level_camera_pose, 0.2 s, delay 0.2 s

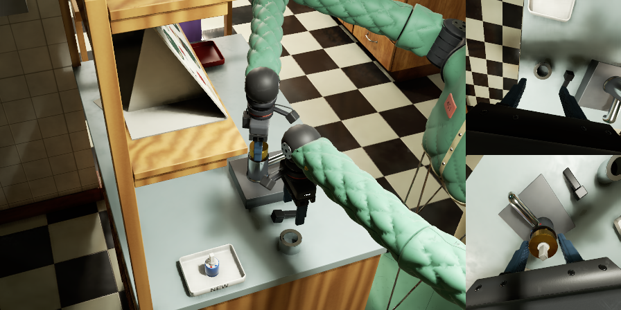R 79 1044 1150, 0 100 0, -12 0 -99, 57. L 156 1043 933, 0 100 0, -30 0 95, 66. Base. Camera 1185, 1 68 73, 100 -1 0
R520761537500600500488500401057 L539761483500600500470500595066 B500500500

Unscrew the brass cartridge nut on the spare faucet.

R520761537500600500414500448057
